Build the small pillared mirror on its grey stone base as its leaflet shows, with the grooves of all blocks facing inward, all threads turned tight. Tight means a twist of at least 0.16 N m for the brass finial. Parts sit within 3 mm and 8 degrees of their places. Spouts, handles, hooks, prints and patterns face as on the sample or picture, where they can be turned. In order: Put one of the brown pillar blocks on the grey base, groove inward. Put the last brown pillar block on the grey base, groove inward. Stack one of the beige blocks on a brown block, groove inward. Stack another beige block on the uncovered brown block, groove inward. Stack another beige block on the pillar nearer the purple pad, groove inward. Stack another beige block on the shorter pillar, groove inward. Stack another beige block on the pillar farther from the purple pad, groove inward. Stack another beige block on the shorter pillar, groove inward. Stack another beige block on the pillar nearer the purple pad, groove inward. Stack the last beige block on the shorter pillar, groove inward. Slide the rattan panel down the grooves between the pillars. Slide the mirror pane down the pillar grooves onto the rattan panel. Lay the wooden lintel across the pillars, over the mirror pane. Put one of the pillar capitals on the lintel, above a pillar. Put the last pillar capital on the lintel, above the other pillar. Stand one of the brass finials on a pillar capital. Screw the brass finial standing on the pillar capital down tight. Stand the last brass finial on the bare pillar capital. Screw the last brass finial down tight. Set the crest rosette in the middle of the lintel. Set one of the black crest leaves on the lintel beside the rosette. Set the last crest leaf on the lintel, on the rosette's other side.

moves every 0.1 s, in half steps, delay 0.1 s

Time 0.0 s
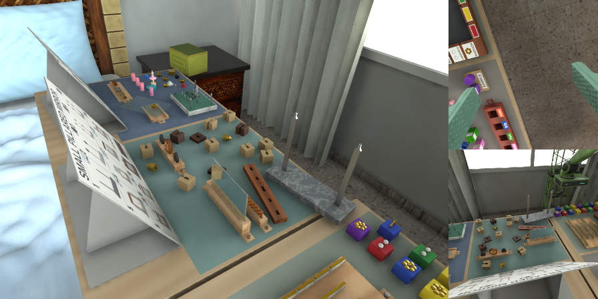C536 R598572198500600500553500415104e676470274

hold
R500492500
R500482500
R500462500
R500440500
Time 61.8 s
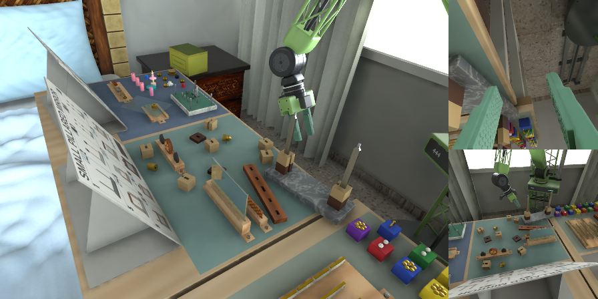C536 R571628442531586459580500560049e608473456

R400516527500506500500
R404516531500506500500
R416516537
R429514541500502502500
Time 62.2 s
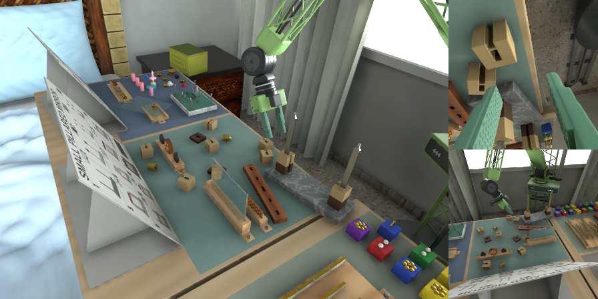C536 R550632450530586458582499557049e598484460

R452508535
R474506524
R490502512
hold
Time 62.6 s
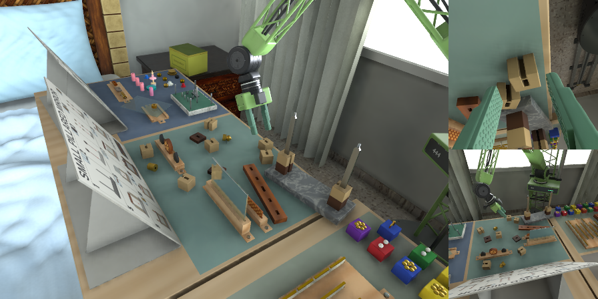C536 R543633455529586458582500557049e595488464

hold
hold
R502508496
R506518492
R510528486500502500500
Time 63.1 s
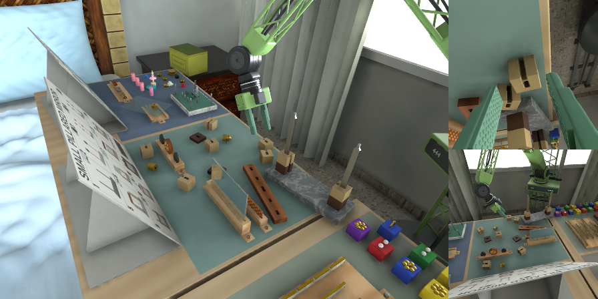C536 R543634455529586458582500557049e594489463

R512534484
R512534484
R510528486
R508520488
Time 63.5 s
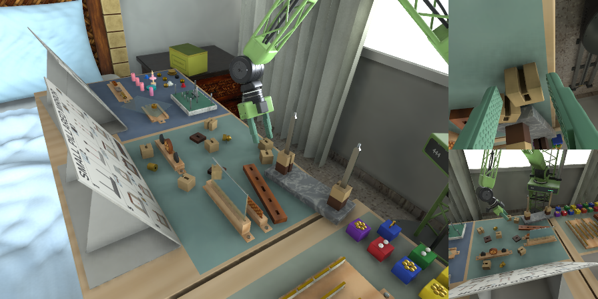C536 R546641451529586458583500556049e591492462

R504516492
R502508496
hold
hold
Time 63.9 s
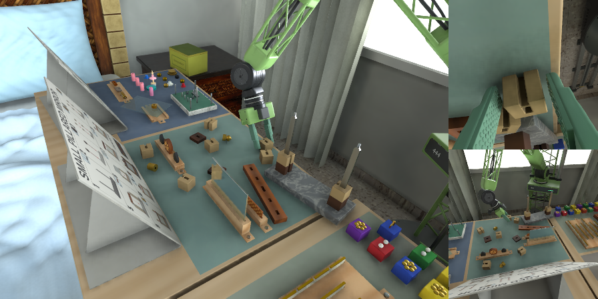C536 R547644450528586458583500556049e591493462

hold
R500500500500500498460
R500500500500500498460
R500502500500500500460
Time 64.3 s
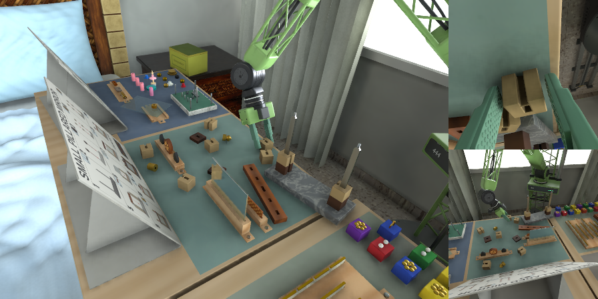C536 R547644450529586458583499556036e590493462

R500500500500500502464
hold
hold
hold
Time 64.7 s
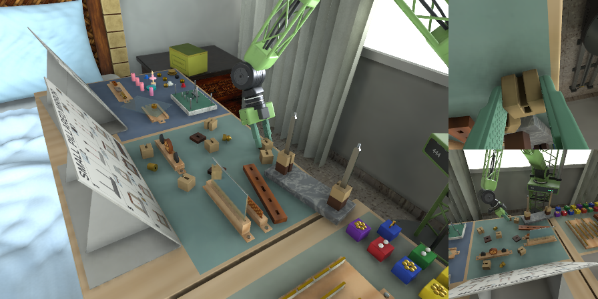C536 R547644450529586458583500556034e591493462

hold
R500488500
R500472500
R502450498
R506434492
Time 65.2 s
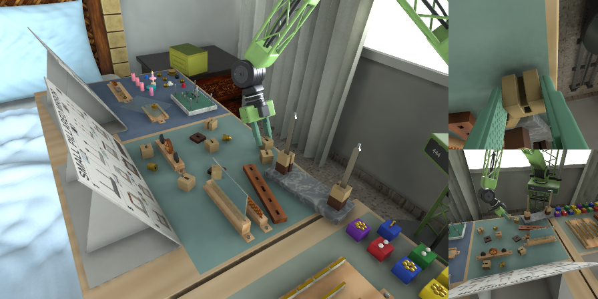C536 R547640450528586458583500556034e594489461

R524426474498498498500
R539428453498496498500
R549434439500496500500
R555440433500496500500
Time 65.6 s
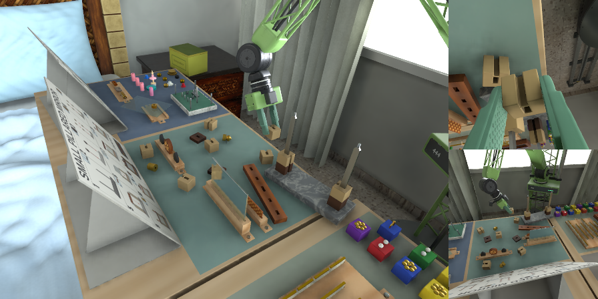C536 R553624442529586458582500557034e605476454

R559444431500494500500
R559446431500494498500
R559444429500494498500
R557446429500494500500
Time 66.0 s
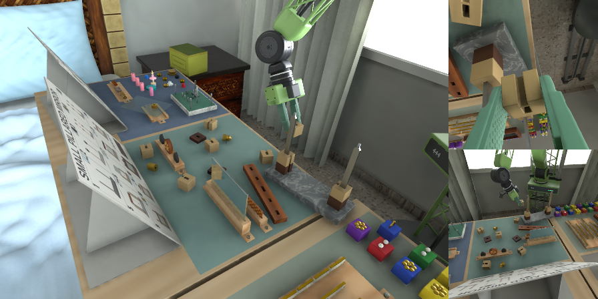C536 R566612427531586459580500560034e617464443

R557446429498496500500
R557446429498496500500
R555446427500494498500
R553446425500494498500
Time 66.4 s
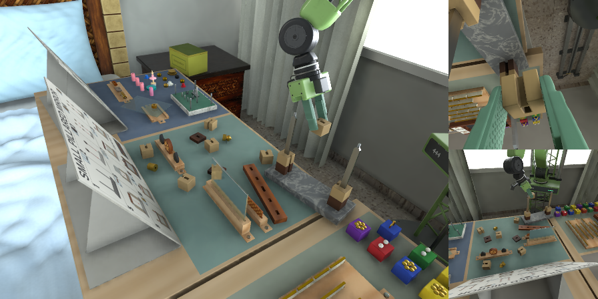C536 R578600412532586461577500563034e632453433

R547450421
R541452417498496500500
R523460416500494500500
R505470422
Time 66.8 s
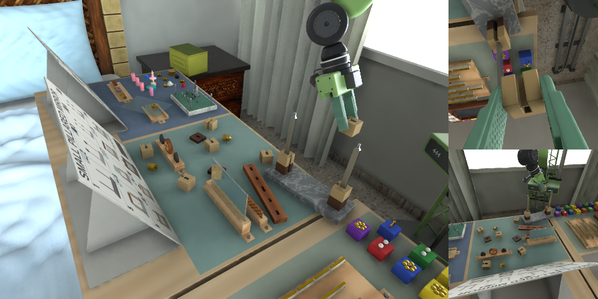C536 R588589394534586462575500566034e643447423

R491482444
R488494468498500500500
R490500486
hold
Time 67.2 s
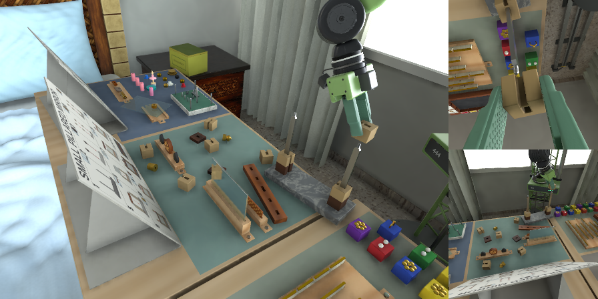C536 R587586383534586462574500567034e643447419

hold
R498500500
R498502500
R500506500
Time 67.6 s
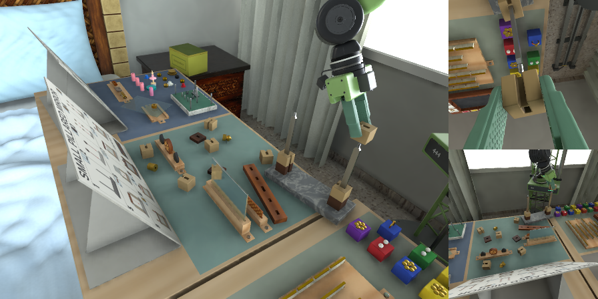C536 R586586383534586462574500567034e643447419

R500510500
R500510500
R500510500
R500512500
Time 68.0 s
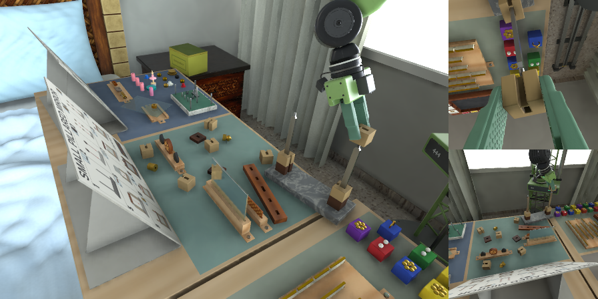C536 R586587383534586462574500567034e642448418

R500512500
R500510500
hold
hold
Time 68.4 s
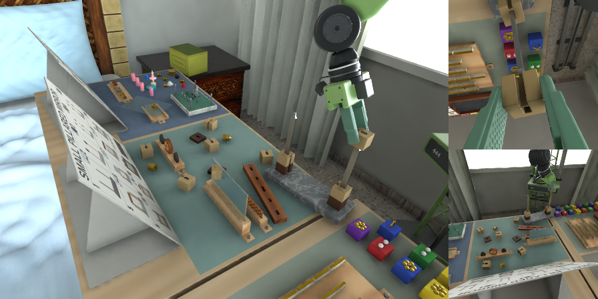C536 R586590383534586462574500567034e640449418

hold
R500508500
R500520500
R500530500
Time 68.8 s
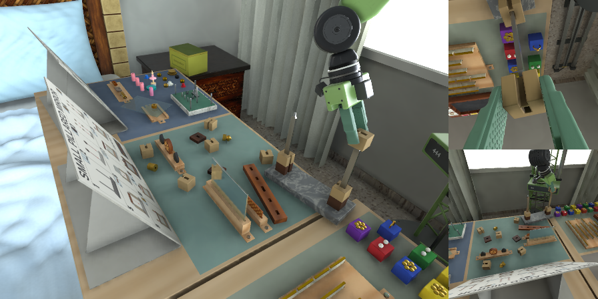C536 R586591383534586462574500567034e639450418

R500538500
R500554500
R500570500
R500576500
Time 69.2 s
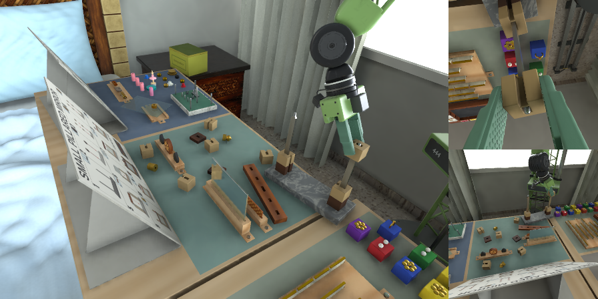C536 R587602383534586462574500567034e630455417

R500574500
R500570500500500500500
R500560500
R500542500
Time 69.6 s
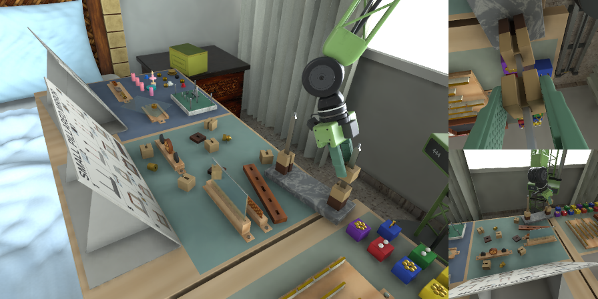C536 R587618383535586462574500567034e619463415

R500524500
R500510500
hold
hold
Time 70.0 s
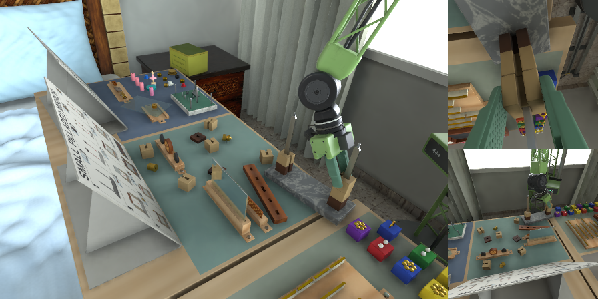C536 R586622383535586462574500567034e616465415

R500500500500500500514
hold
hold
hold
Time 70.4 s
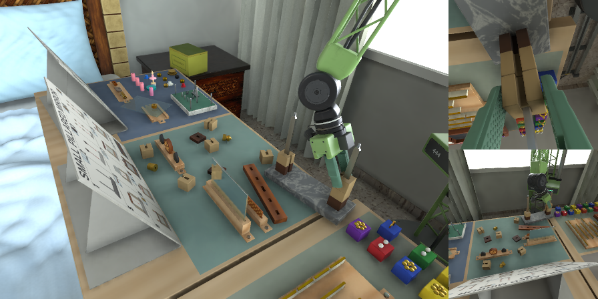C536 R586622383535586462574500567048e616465415

hold
hold
R496488506
R490474512
R484460518
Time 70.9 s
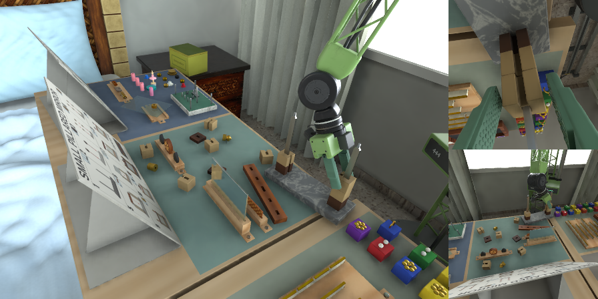C536 R586621383535586462574500567049e617464415

R474452522500504502500
R456448527506518504500
R440450531512534508500
R428464527516546510500
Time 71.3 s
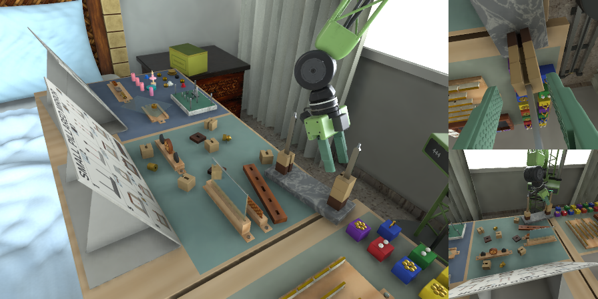C536 R578610389529588462580500560049e625458421

R422478523516554510500
R416490519514558506500
R416498519514558504500
R414504517512558502500
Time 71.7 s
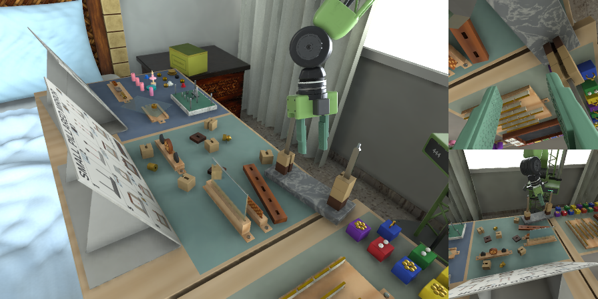C536 R561605394509593465597499522049e627456423

R414508513508560502500
R414512513504560502500
R416512511500560502500
R414514515498560502500
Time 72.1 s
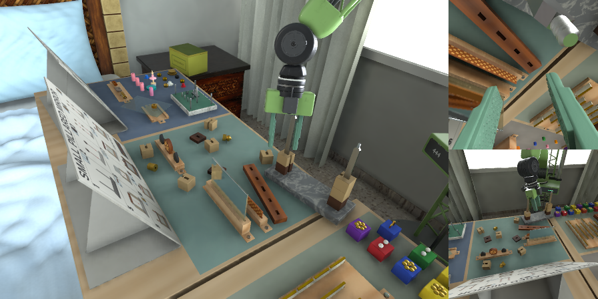C536 R542607397493595469597500478049e621460423

R414514517494560502500
R416514521492560506500
R418514523490560510500
R420514527488558512500
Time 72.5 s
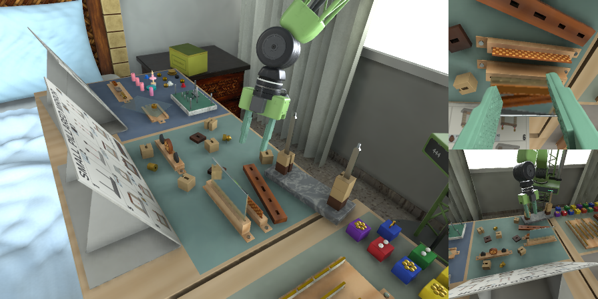C536 R526609401479593471581500441049e616464424

R420512531488556514500
R420512535490550516500
R419514539492540516500
R415516547496522510500
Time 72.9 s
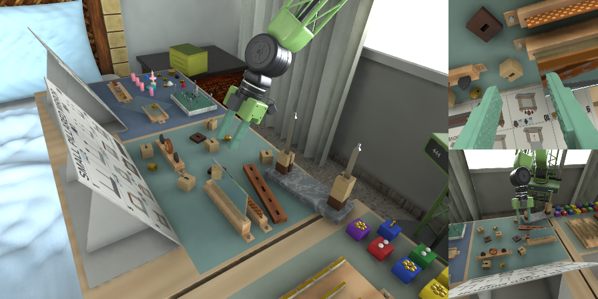C536 R506612408457587477547500412049e608471427

R411518555498508504500
R411516561
R413516563
R415520563
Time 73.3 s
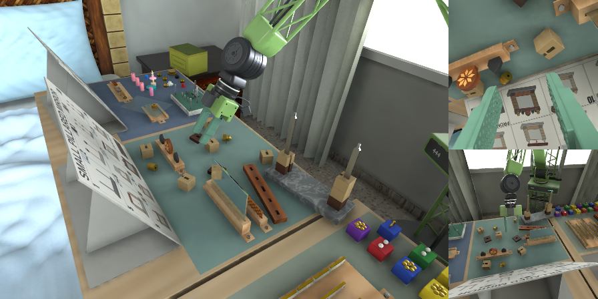C536 R487616421453586478541499409049e597482434

R415524561
R413530557
R413540551
R420550537
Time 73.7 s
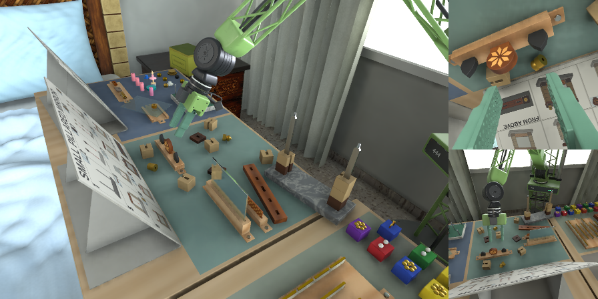C536 R467622434454586478541499409049e584496442

R432554521
R454544507
R476532500
R492514496
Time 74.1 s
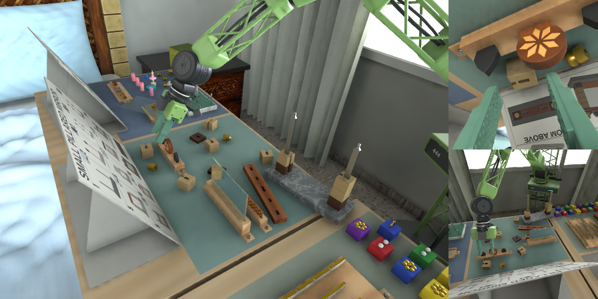C536 R455632438454586478541499409049e576509444

hold
R500498500
hold
R498502500
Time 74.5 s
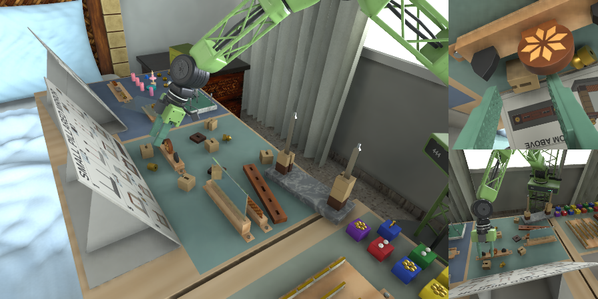C536 R454633438453586478541499409049e576509444

R496506498
R490516496502500500500
R484528494
R480536490
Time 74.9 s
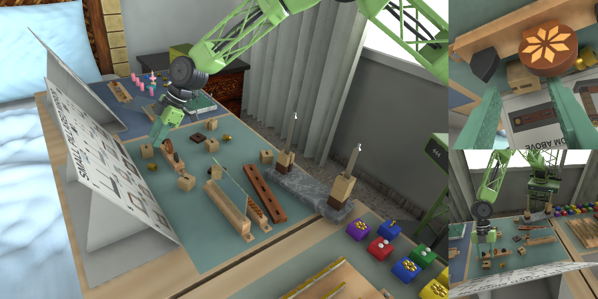C536 R453636437453586479541500409049e574513443

R482534492
R486526492
R490520494
R492516496
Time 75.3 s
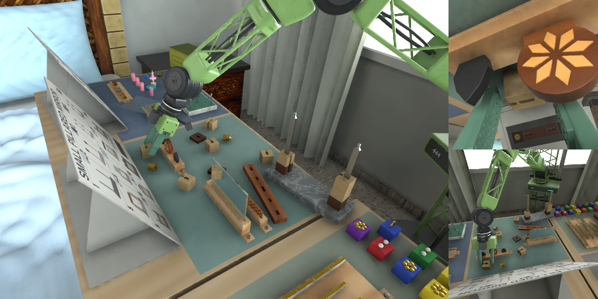C536 R449643436453586479541500409049e570519442

R496506498
hold
hold
hold
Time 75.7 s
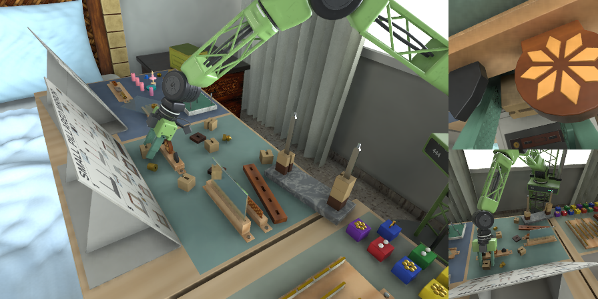C536 R448644435453586479541500409049e570519442

R500500500500500500460
R500500500500500500460
R500500500500500500460
R500500500500500500461
hold
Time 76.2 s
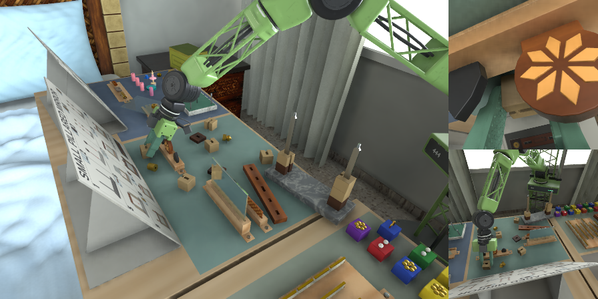C536 R448644435453586479541500409035e570519442

hold
hold
hold
R500486500
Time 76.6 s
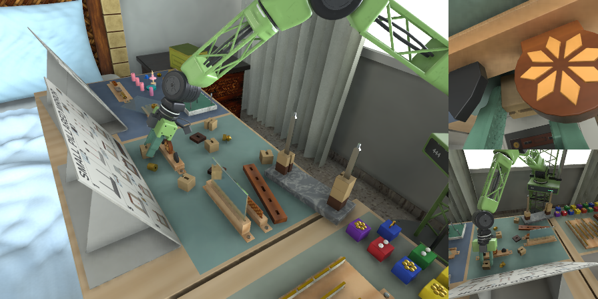C536 R448644435453586479541500409035e570519442

R500468500
R504446500
R508436500500502498500
R524440496502512494500
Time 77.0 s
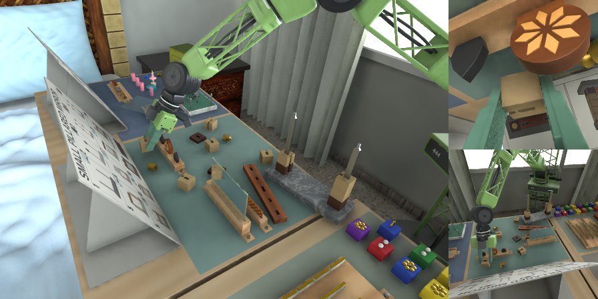C536 R449634435453586479540500408035e573513441

R538452493504520488500
R542466493506524486500
R538476497506526484500
R538480495504528484500
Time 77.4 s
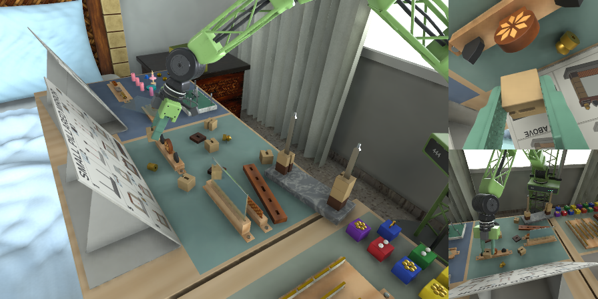C536 R457626434459591490524500403035e579503437

R540478493504532482500
R546478493502538480500
R550480491502542480500
R558472489500548480500
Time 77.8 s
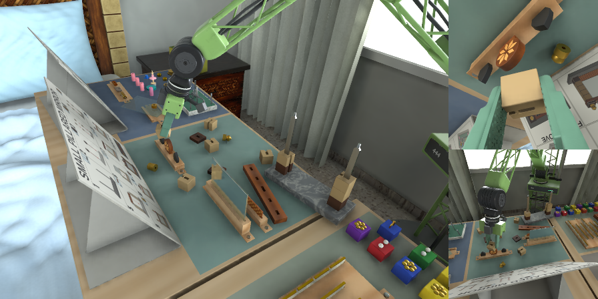C536 R467621433471596501496500400035e583497431

R564472487498552480500
R570470487494556480500
R572468485494558482500
R572470483494560486500
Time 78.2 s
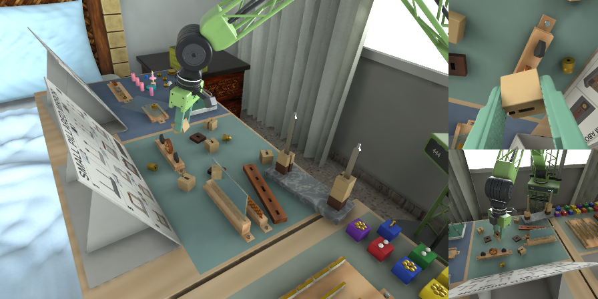C536 R480615430484599507461500408035e587492428

R572468483494560490500
R570466485494560494500
R570468485496562496500
R570468487498562498500
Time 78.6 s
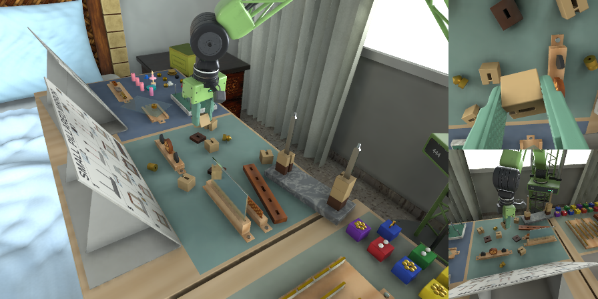C536 R498607426494600508420500440035e598480425

R570468487500560500500
R568468487504558500500
R566470487506556500500
R564472489510556500500
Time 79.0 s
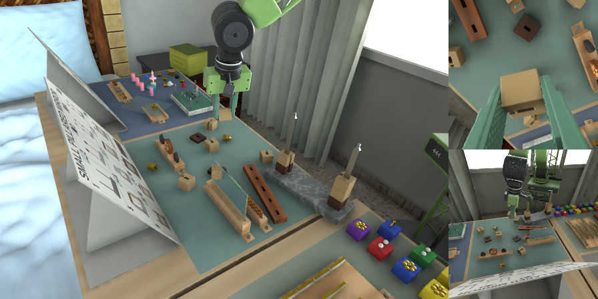C536 R513600424497599512402500480035e609470423

R564470491512556500500
R562472489514554500500
R564472491518554498500
R566472491520554494500
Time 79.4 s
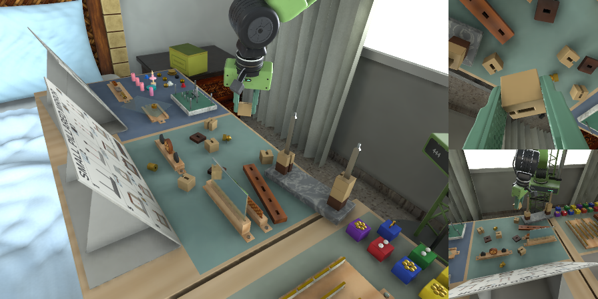C536 R525594422503598521401500517035e615465420

R568474489522556492500
R568476491524556488500
R570478489524554484500
R576482489522548482500
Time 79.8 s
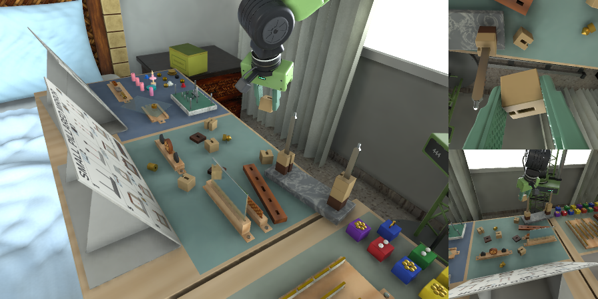C536 R542588419524591533420500559035e619463414

R580484487518538484500
R564492489510524488500
R542498491504510494500
R520500496
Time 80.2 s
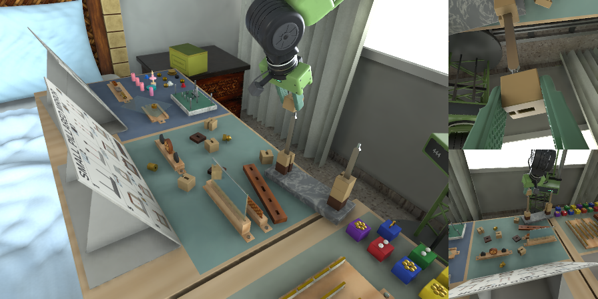C536 R556586417538586535433499574035e622461412

R506500498
hold
hold
hold
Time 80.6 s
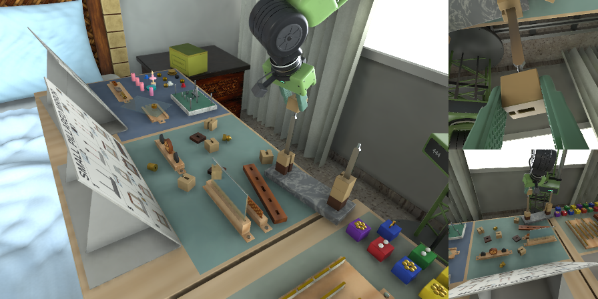C536 R556586417538586535433500574035e622461412

R500504500
R500510500
R500512500500502500500
R500510502
R500510502
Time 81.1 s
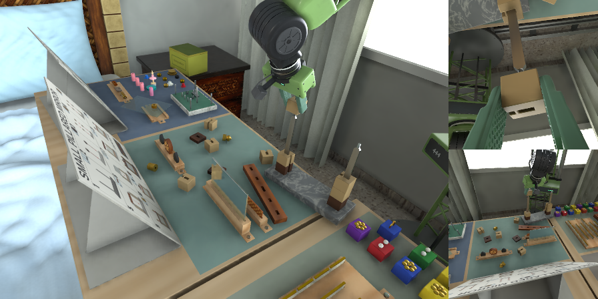C536 R556588417538586535433500574035e621462412

R500512500
hold
hold
R500500500
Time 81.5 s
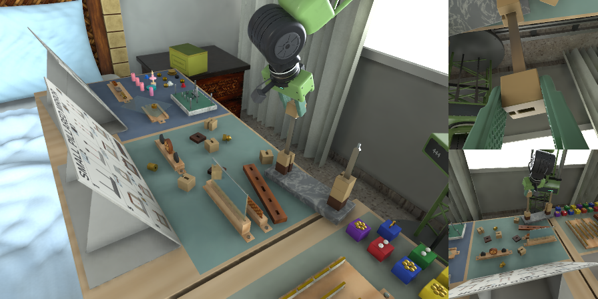C536 R557590417538586535433500574035e620462412

hold
hold
R500506500
R500516500
R500528500
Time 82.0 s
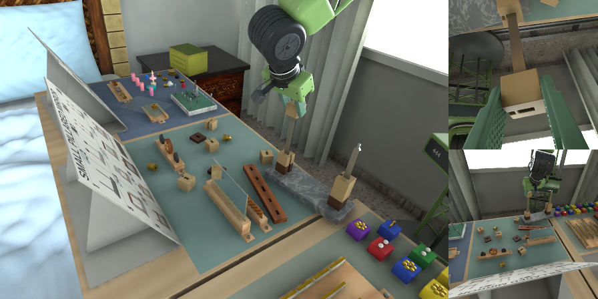C536 R556592417538586534433500574035e619463412

R500536500
R500552500
R500566498
R500574498
